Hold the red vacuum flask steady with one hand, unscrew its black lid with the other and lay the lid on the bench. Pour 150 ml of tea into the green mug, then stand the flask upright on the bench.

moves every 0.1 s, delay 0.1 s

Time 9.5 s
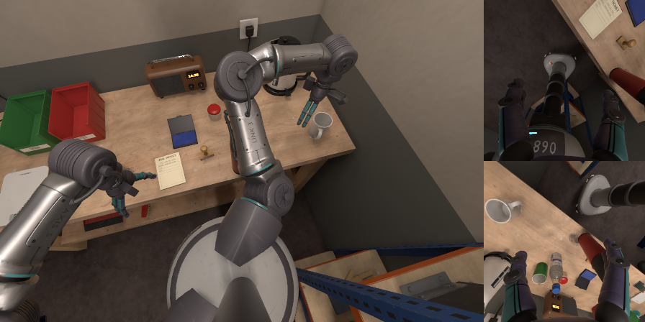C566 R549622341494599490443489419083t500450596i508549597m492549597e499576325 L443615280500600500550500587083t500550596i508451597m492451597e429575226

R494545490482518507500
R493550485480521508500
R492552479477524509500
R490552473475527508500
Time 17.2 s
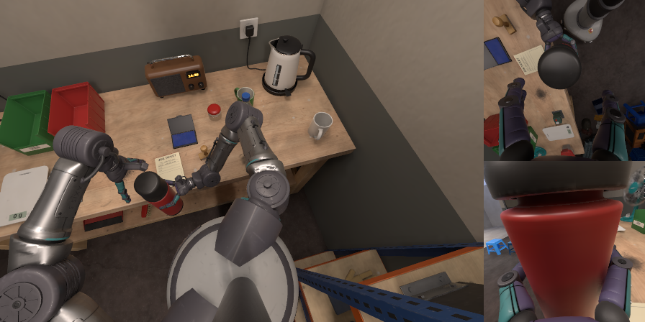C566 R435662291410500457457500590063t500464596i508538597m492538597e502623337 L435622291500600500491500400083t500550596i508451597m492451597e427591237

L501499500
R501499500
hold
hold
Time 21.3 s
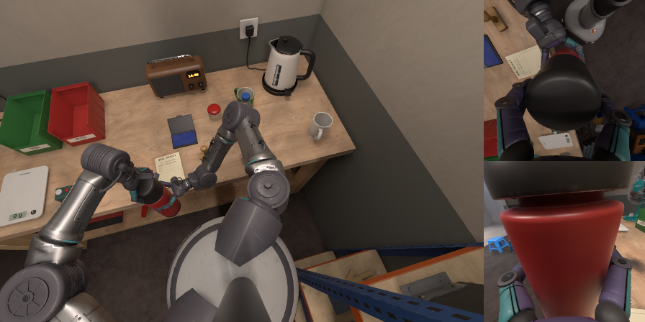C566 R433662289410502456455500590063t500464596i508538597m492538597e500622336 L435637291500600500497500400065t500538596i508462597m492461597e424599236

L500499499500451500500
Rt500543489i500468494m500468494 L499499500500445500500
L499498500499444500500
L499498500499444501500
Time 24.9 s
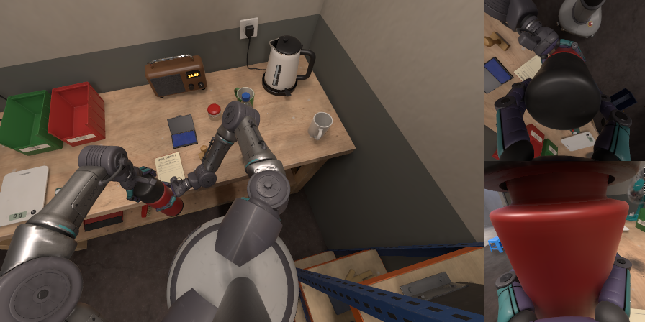C566 R433662289411502455455500590061t500462595i508535597m492535597e500622336 L435636291501600501468501405065t500538596i508461597m492461597e436578237

L500500500500500500500
hold
hold
L501499499
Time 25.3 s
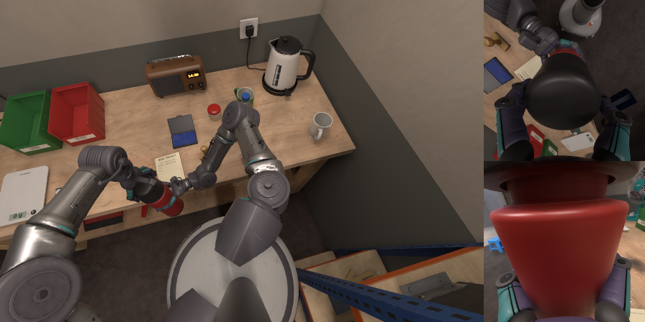C566 R433662289410502455455500590061t500462595i508535597m492535597e500622336 L435636291502600501468502405065t500538596i508461597m492461597e436578237

Lt500458488i500539493m500538493
Lt500479499i500520500m500519500
Lt500501500i500500501m500500501
Li500499500m500499500
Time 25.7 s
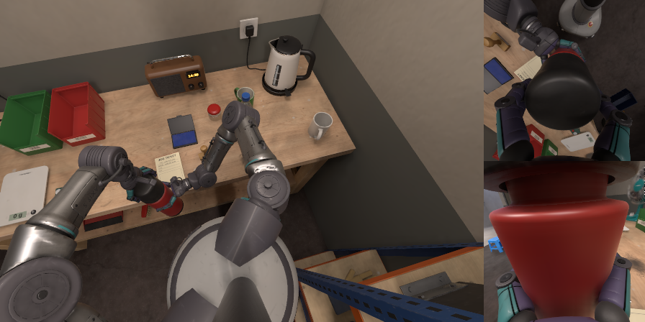C566 R433662289410502455455500590061t500462595i508535597m492535597e500622336 L436636291502600501468502405066t500538596i508461597m492461597e436578237

hold
Lt500499500i500499500m500500501
Lt500501500m500499500
Lt500505500i500495500m500496500
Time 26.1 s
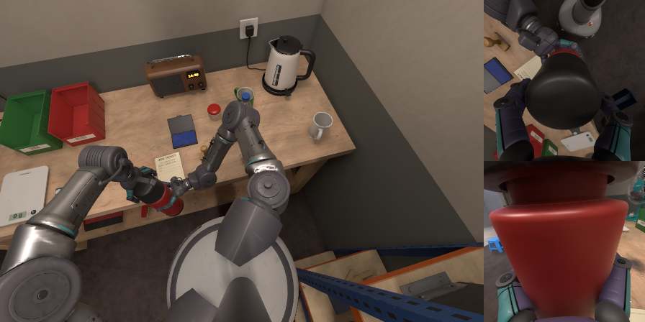C566 R433662289410502456456500590061t500462595i508535597m492535597e500622336 L436636291502600501468501405070t500540596i508459597m492458597e436578237

Lt500508500i500495500m500495500
Lt500505500i500497500m500496500
Lt500501500i500501500m500501500
L500497500499506501500t500501500i500499500m500498500
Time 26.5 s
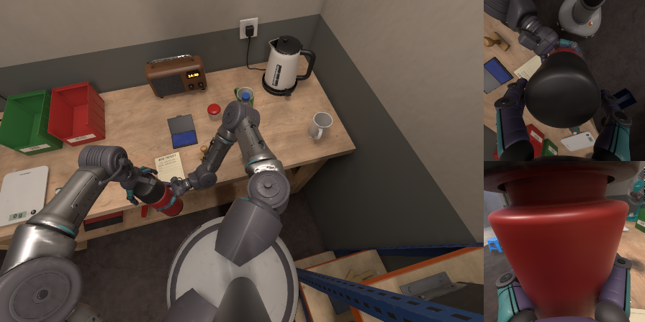C566 R433662289410502456456500590061t500462595i508535597m492535597e500622336 L435636291501600501468501405082t500547596i508454597m492453597e436578237

L501493500499514502500t500503500i500496500m500497500
L502489500500524502500i500496500
L502485500500533501500
L502484500500541500500
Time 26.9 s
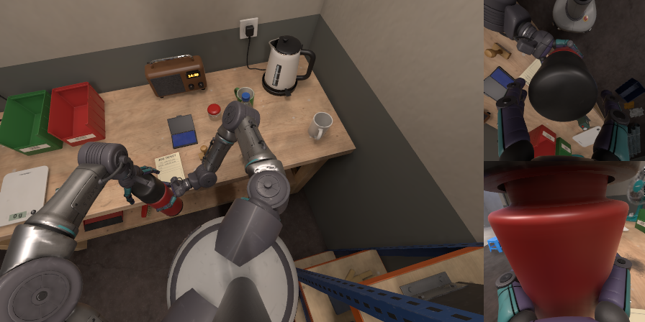C566 R433662289410502456456500590061t500462595i508535597m492535597e500622336 L436633291499600500449500414083t500549596i508451596m492451597e436577237

L501485500499548500500
L500489500499552500500
L501495500499553500500
L501498500500553500500
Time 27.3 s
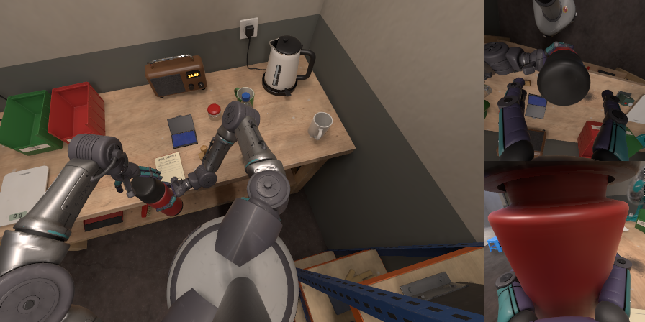C566 R433662289410502456456500590061t500462595i508535597m492535597e500622336 L436627291499600500405499468083t500550596i508451597m492451597e434579236

L500499499500554500500
L500500499499554500500
L501500500499553500500
L501500500499553500500
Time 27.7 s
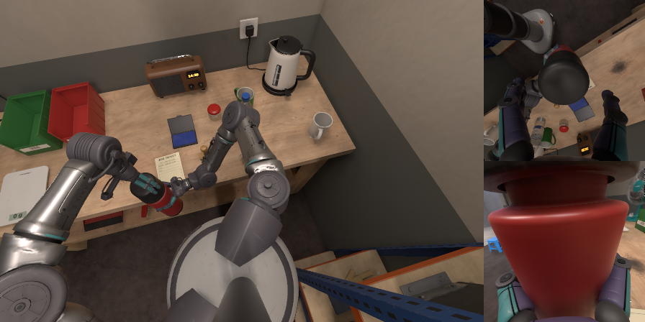C566 R433662289410502456456499590061t500462595i508535597m492535597e500622336 L436627291499600500412500547083t500550596i508451597m492451597e431582236

L501500499499553501500
L501500499498553504500
L502499500498553509500
L504500499500553513500
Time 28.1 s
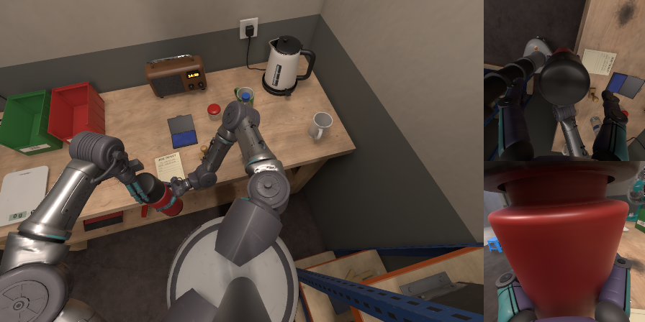C566 R433662289410502456456500590061t500462595i508535597m492535597e500622336 L436627291496600499472500596083t500550596i508451597m492451597e430585236

L504500497502553515500
L502501496505551516500
L502502495509547517500
L501505495513541516500
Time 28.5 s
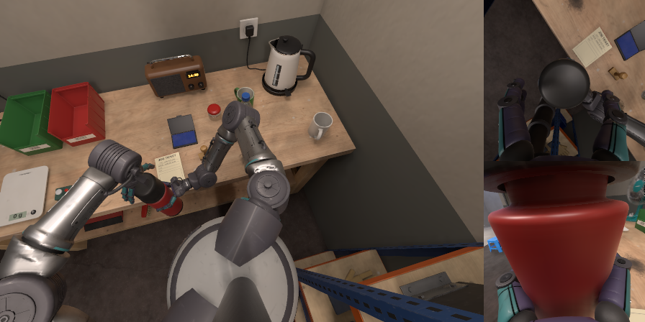C566 R433662289410502456456499590061t500462595i508535597m492535597e500622336 L437627290477597513550500587083t500550596i508451597m492451597e428583233

L500509496516537514500
L498512497517532511500
L498513499517527508500
L498512500515523506500
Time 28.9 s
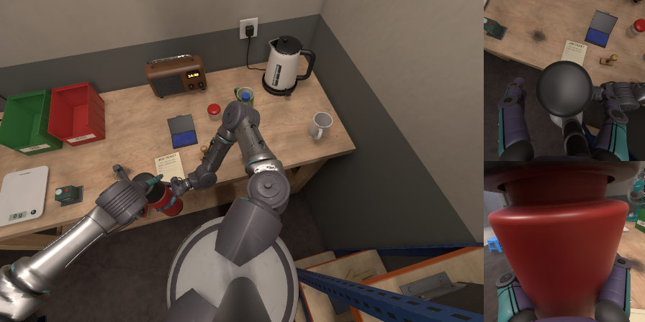C566 R433662289410502456456499590061t500462595i508535597m492535597e500622336 L437631290474584548589501546083t500550596i508451597m492451597e420584221

L499511501514519505500
L499509501511514503500
L499506501507509501500
L499503501504505501500
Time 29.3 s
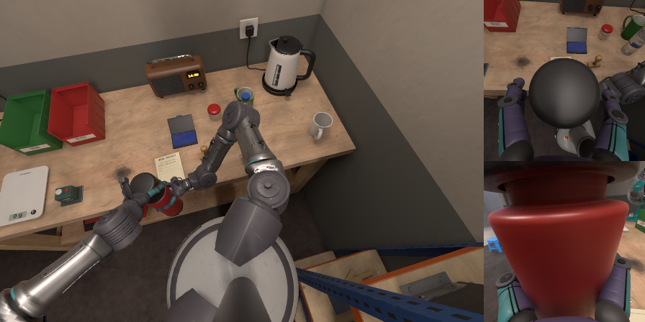C566 R433662289410502456456499590061t500462595i508535597m492535597e500622336 L436635290486570570598501518083t500550596i508451597m492451597e415591214

hold
hold
L501500500i500501500
Lt500497500i500504500m500503500
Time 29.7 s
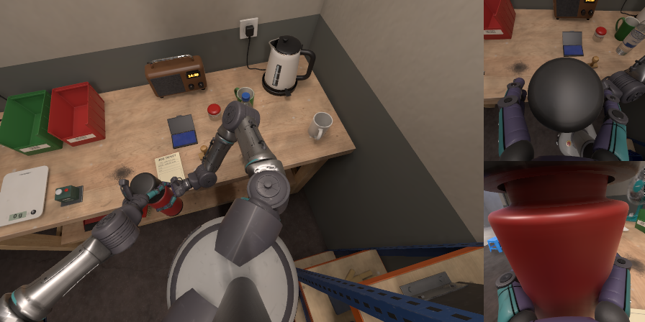C566 R433662289410502456456499590061t500462595i508535597m492535597e500622336 L436636291489567573599501514083t500550596i508451597m492451597e414593213

L502500500t500488504i500509503m500509503
L502500500t500498500i500501500m500500499
Lt500498499i500502499m500501499
Lt500500498i500502498m500501498
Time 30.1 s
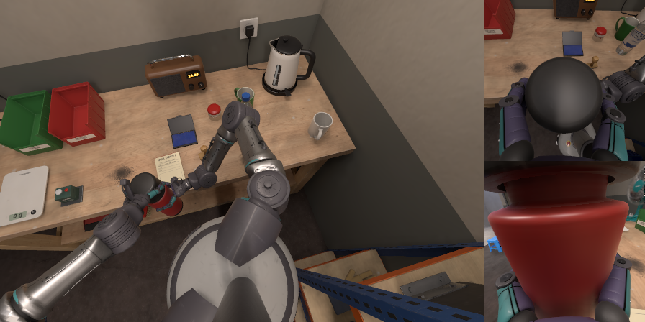C566 R433662289410502456456500590061t500462595i508535597m492535597e500622336 L436636291489567573599501514076t500543598i508456598m492456598e414593213

Lt500497499i500503499m500503499
Lt500496500i500505500m500504500
Lt500496500i500506500m500505500
Li500506500m500505500
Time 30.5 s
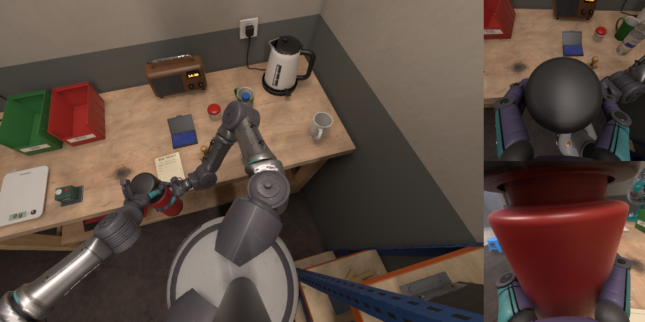C566 R433662289410502456456499590061t500462595i508535597m492535597e500622336 L437636291489567573599501514072t500542596i508459597m492458597e414593213

Lt500502500i500500501m500505500
R500499500500500499500 Lt500484501i500513501m500512501
Lt500465497i500527499m500525500
Lt500453487i500537493m500536495
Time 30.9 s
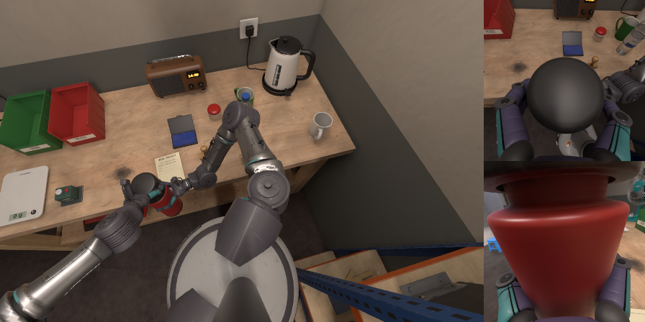C566 R433662289410502456456500590061t500462595i508535597m492535597e500622336 L436636291489567573599501514069t500541596i508461597m492461597e414593213

R500498500500503500500 L501500499500497500500i500537493m500537495
R500498500500506500500 L501500499501494500500t500456485i500538492m500538493
R500498500500509500500 L501500500501490500500t500456486i500539492
R500498500500513500500t500544489i500469495m500469495 L501499500500486500500m500539493
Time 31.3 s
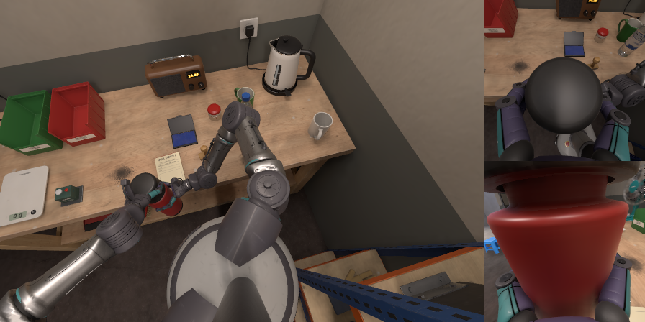C566 R433662289409502460460499591061t500462595i508534597m492535597e501623336 L437636291486567573598501518065t500538596i508462597m492461597e414593214

R500498501500516499500 L501500500499483500500
R500499501500517499500 L501500500500482500500
R499499501500516500500 L501500500500483500500e505503516
R500498500500514500500 L501500500500485500500
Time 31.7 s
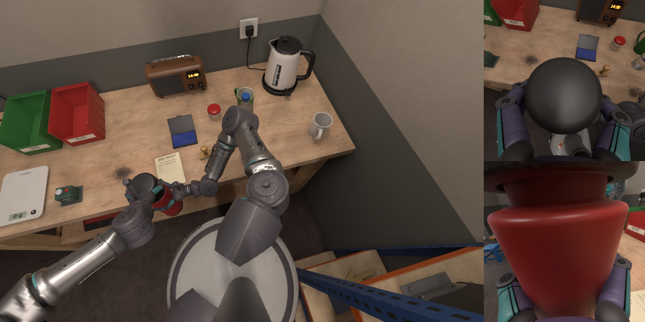C566 R433662290402503481481499598061t500462595i508535597m492535597e499627335 L437636291469567567591501541065t500538596i508462597m492461597e416592220

R500498500500510499500 L501499500500488500500
R500499500499507499500 L501499500500492500500
L501499499
R501499500500501500500 L501497499
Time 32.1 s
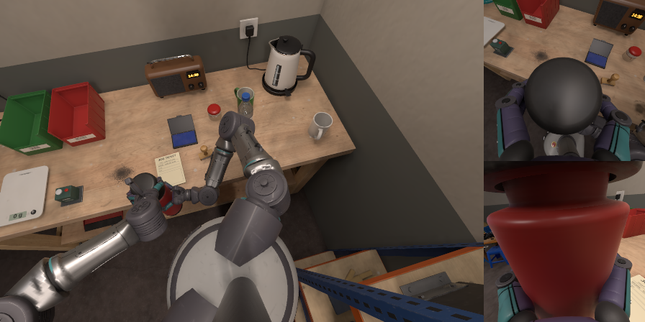C566 R433662291400503497497499600061t500462595i508535597m492535597e497630333 L437636291458567561583501556065t500538596i508462597m492461597e418593225

L501496499
L500496500
L500497500
hold
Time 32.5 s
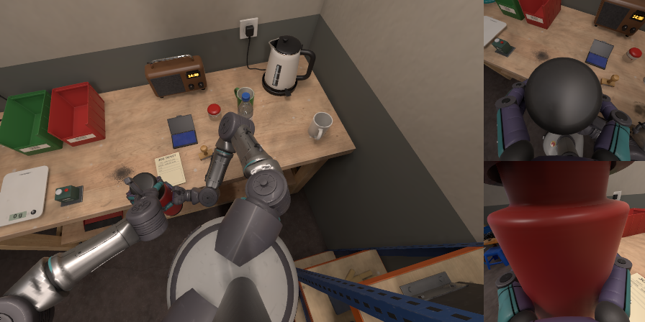C566 R433662291400503498498499600061t500462595i508535597m492535597e497630333 L437635291457567560582501557065t500538596i508462597m492461597e419592225

hold
hold
hold
L501491499
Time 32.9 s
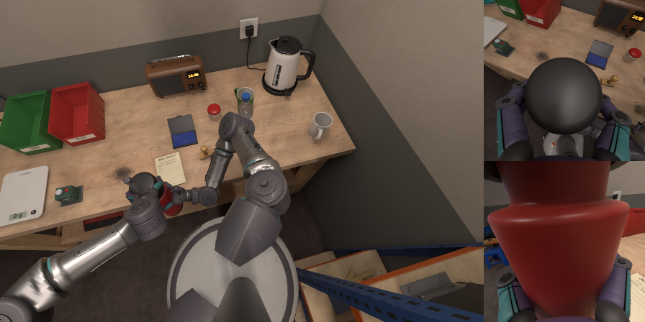C566 R433662291400503498498499600061t500462595i508535597m492535597e497630333 L437635291457567560582501557065t500538596i508462597m492461597e419592225

L501481499
L500472499
L499466500
L494467504
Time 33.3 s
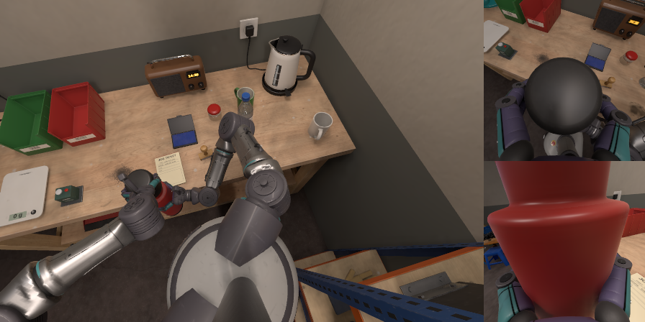C566 R433662291400503498498499600061t500462595i508535597m492535597e497630333 L437627291457567560582501557065t500538596i508462597m492461597e419588223

L486472510
L473486518501502500500
L462499525501503500500
R505498504500501500500 L457508528500503500500
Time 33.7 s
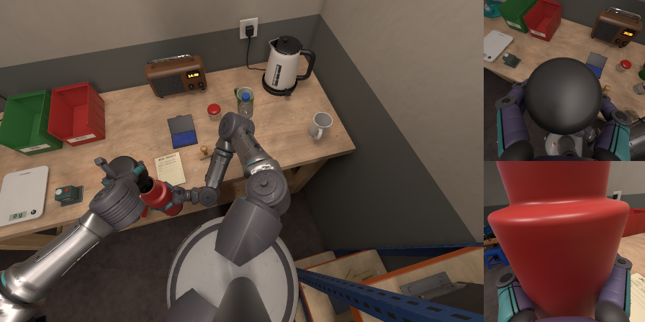C566 R433662291400503498498499600061t500463595i508535597m492535597e497630333 L430617296458567561583501556065t500538596i508462597m492461597e420584221

R512498509500503500500 L460515527500503500500
R519498513500504500500 L472530519500503500500
R525499517500505500500 L483544511e494530508
R531499522500507500500 L489550507
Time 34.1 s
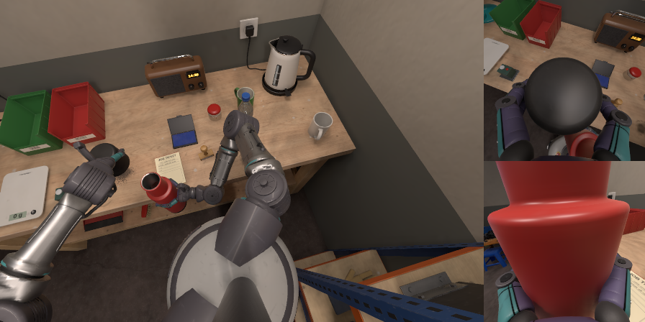C566 R438662294400503502502499600061t500463595i508535597m492535597e502630335 L414624306461567563585501552065t500538596i508462597m492461597e418593225

R535498526500508500500 L492552506500501501500
R539498528501508500500 L493553505
R541498530501509500500 L492553505
R541498530500510499500 L492552505501501500500
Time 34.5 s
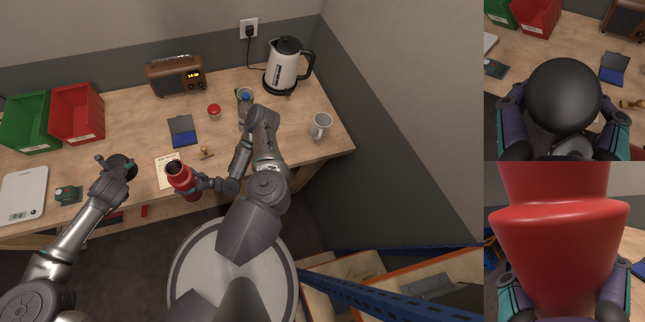C566 R453661306401502513513499599061t500463595i508535597m492535597e518626338 L409647309462567563586501551065t500538596i508462597m492461597e417606229

R541498530501510499500 L492552505
R540498531502511498500 L494552504
R539499532503512497500 L496551503e514536509
R539499531504514496500e539484480 L498545501e515533507
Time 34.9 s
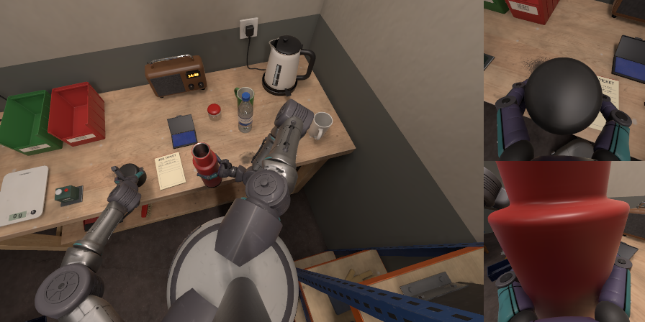C566 R471661320404504528528497596061t500463595i508535597m492535597e540619334 L406671312462567564586501550065t500538596i508462597m492461597e420621233

R538498531505515495500 L499538499e515526507
R536498531505515494500 L500528499e513519506
R534498530505516493500 L500519500e511514505
R533498529505516493500 L500514500
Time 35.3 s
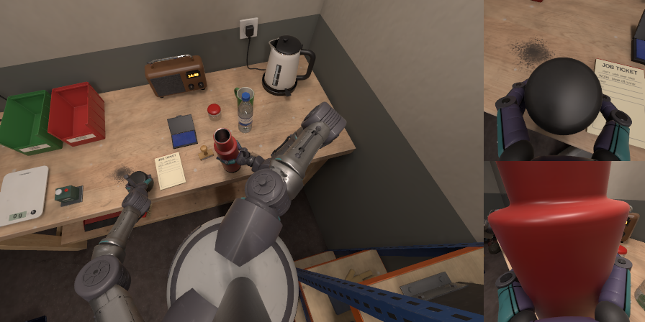C566 R488661334413507549548488587061t500463595i508535597m492535597e555612325 L405688312462567564586501550065t500538596i508462597m492461597e427633236

R532498529506516493500 L500511499t500465493i500530496m500531497
R532498529506515493500 L500506499t500488500i500511501m500511501
R533498529506515493500 Lt500501500i500500501m500499500
R533498528505516493500 Li500499500
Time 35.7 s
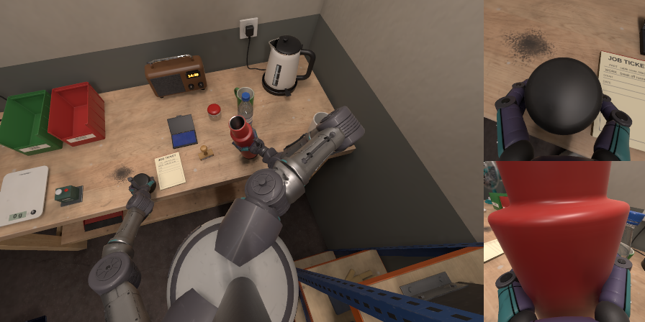C566 R502660348428511569565475572061t500463595i508535597m492535597e561608318 L405693312462567564586501550066t500538596i508461597m492461597e430636237

R532498528505516493500 Li500501500
R532498529506516493500 Li500501500
R532498529506516493500 Lt500501500i500498500m500498500
R532498529505516493500 Lt500507500i500494500m500493500
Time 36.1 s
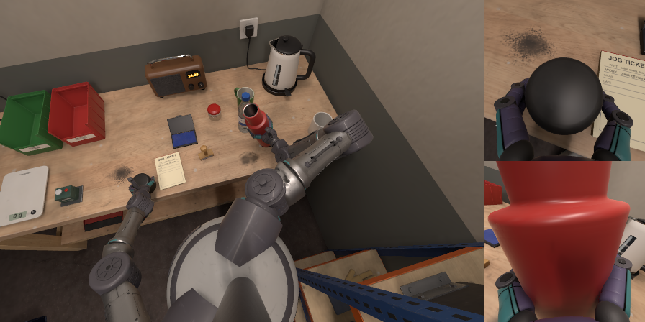C566 R517660361448510584577463552061t500463595i508535597m492535597e564607315 L405693312462567564586501550070t500541596i508460597m492459596e430636237

R532498529505515493500 L500499499t500505500i500496500m500497500
R530499530506515492500 L502494497t500504500i500496500m500496500
R528499531506515492500 L504488493t500504500i500496500m500497500
R523499533505515491500 L505480489t500504500
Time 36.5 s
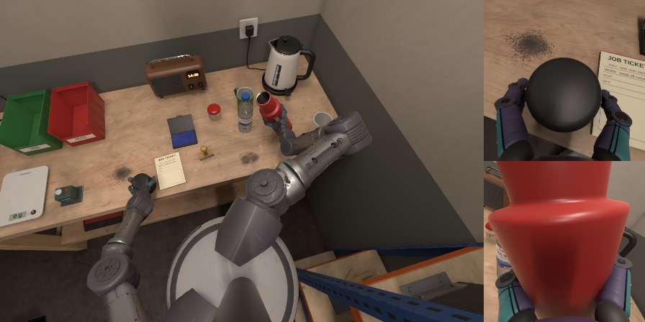C566 R531660375469507595582451530061t500462595i508535597m492535597e563608315 L405692312462567564586501550080t500546596i508454597m492454597e428636236

R518501535504515490500 L508474486500501500500
R509503538503514488500 L510470485
R501504541502513487500 L511467486500502500500
R495504540501511487500 L511465489501503500500
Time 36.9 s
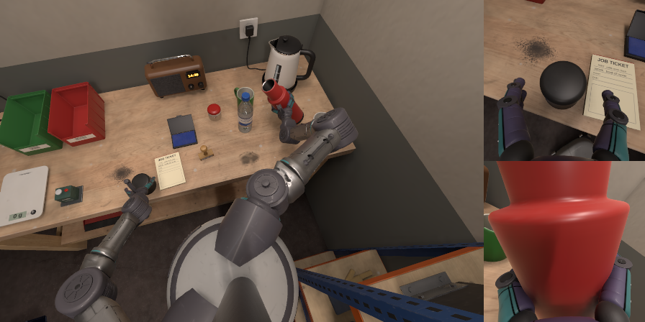C566 R540661391492503600578438509061t500462595i508535597m492535597e558612322 L409681306462567564587501550083t500550596i508451597m492451596e420629229

R492504537500509487500 L512465492502504500500e489482486
R491504531500508489500 L511468493503504499500
R492503525500507491500 L510472495503504500500
R493502519500505493500 L507478497502503500500
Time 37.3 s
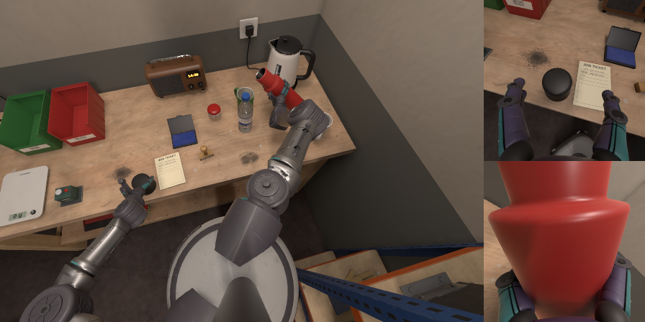C566 R537662405507502600567426497061t500462595i508535597m492535597e542616331 L413665301466565568589499545083t500550596i508451597m492451596e413619221

R495501513499503494500 L505485497501502500500
R496500506 L503492498
R498499501
hold
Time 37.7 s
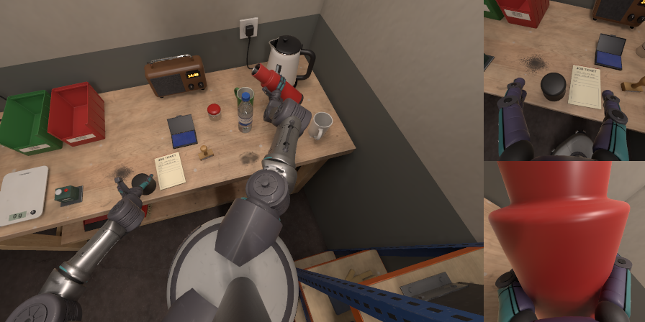C566 R535663411513502599561421494061t500462595i508535597m492535597e534619334 L415658300468563570591499542083t500550596i508451597m492451596e412615219

hold
hold
hold
L499500499
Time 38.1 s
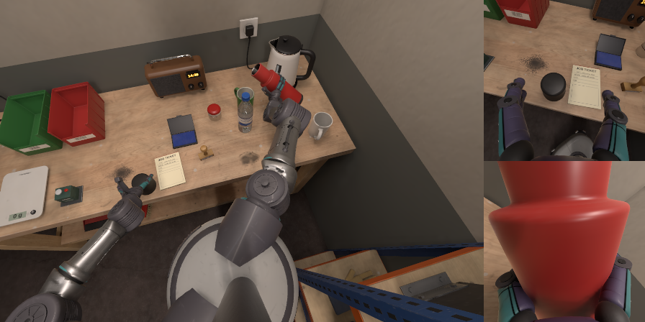C566 R535663411513502599561421494061t500462595i508535597m492535597e534619334 L415658300468564570591499542083t500550596i508451597m492451596e412615219

R500498499
hold
L500500499
hold
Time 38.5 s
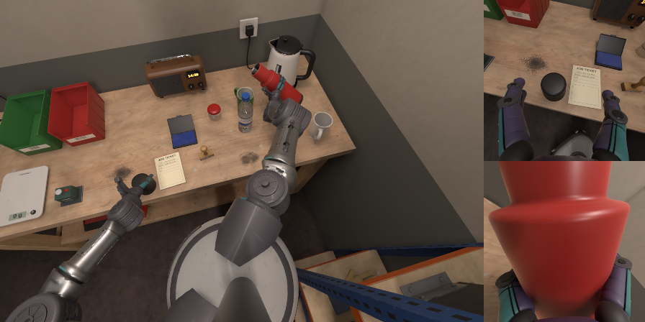C566 R535663411513502599561421494061t500462595i508535597m492535597e534619334 L415658300468564570591499542083t500550596i508451597m492451596e412615219

L500499499
L503492501501502500500
L507483503502504500500
L512473505504507500500
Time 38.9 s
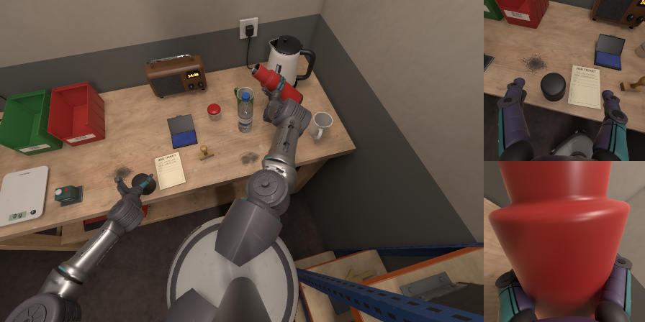C566 R535663411513502599561421494061t500462595i508535597m492535597e534619334 L415657301469563571591499541083t500550596i508451597m492451596e412614219

L515465506505509500500
L518459508506510500500
L520455509506511500500e502478501
L520453509506511500500e503478501
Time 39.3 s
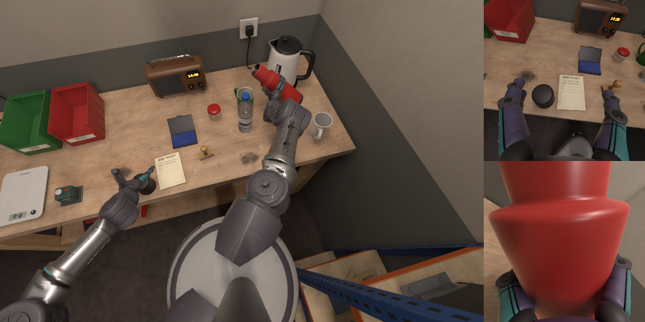C566 R535663411513502599561421494061t500462595i508535597m492535597e534619334 L422643304478558579596496529083t500550596i508451597m492451596e412606219

L520453509507511500500
L520453509507511500500
L520453509507511500500
L520454509507511501500
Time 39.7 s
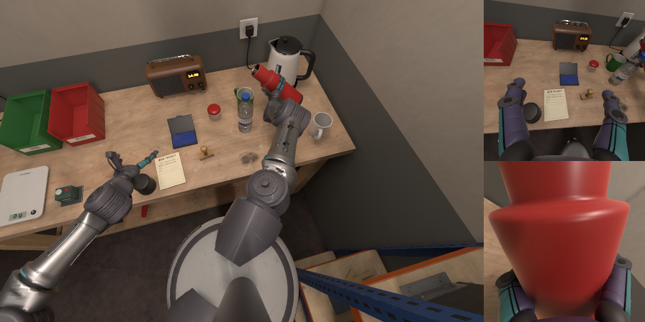C566 R535663411513502599561421494061t500462595i508535597m492535597e534619334 L431622308492550586599495512083t500550596i508451597m492451596e414596220

L520454509506511501500e510479504
L520453509506512500500e510482505
L520453510507512500500e511485507
L519454510507511500500e511488509
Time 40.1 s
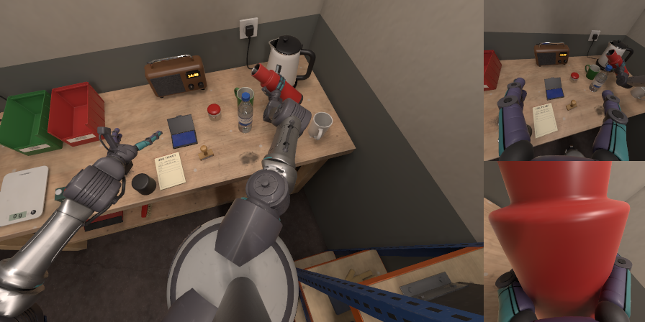C566 R535663411513502599561421494061t500462595i508535597m492535597e534619334 L440602313507541591600495494083t500550596i508451597m492451596e418586221

L520454509507511500500e510493512
L520453509506511500500e511497516
L519454509506511500500
L518459508506510501500
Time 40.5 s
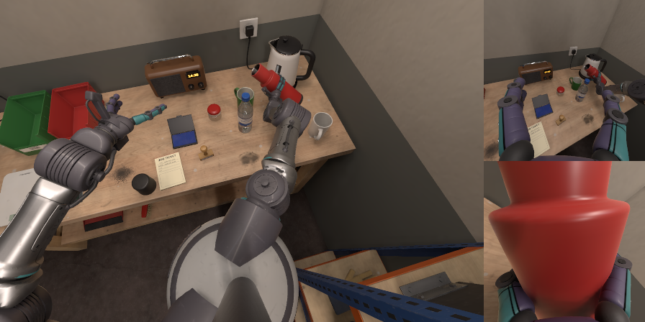C566 R536664413512502599561421494061t500462595i508535597m492535597e535620335 L450582319522532592597497477083t500550596i508451597m492451596e424583228

L516464507506509501500
L511474504504506500500
L506485502502504500500
L503492501
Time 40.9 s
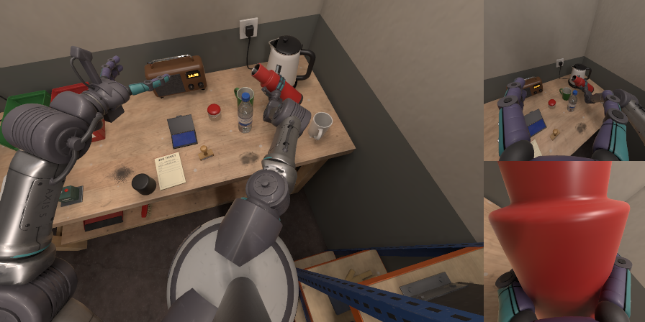C566 R535663411513502599561421494061t500462595i508535597m492535597e534619334 L456566321535526590593499464083t500550596i508451597m492451596e430581234

L501495500501501500500
hold
L500499499
hold
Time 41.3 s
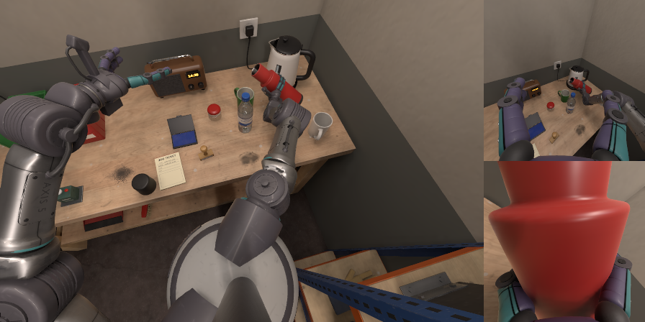C566 R535663411513502599561421494061t500462595i508535597m492535597e534619334 L457563321537525590593500462083t500550596i508451597m492451596e431581236

hold
R498501500500500496500
R497504500500499493500
R497510500500499491500
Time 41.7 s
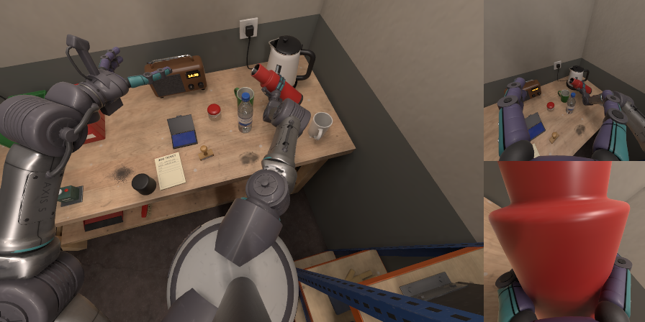C566 R535664411513502599560420494061t500462595i508535597m492535597e533619334 L458563321537525590593500462083t500550596i508451597m492451596e431581236

R499516500499500489500
R501519499498500487500
R503520499498500486500
R503517499499500486500
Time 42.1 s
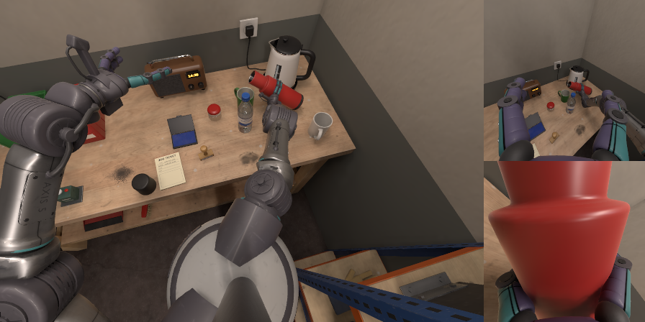C566 R534670412512501599547412495061t500462595i508535597m492535597e527626334 L457563321537525590593500462083t500550596i508451597m492451596e431581236

R502511499499500486500
R501502499498500486500
R501494499498500487500t500545488m500470495
R501491500498500489500
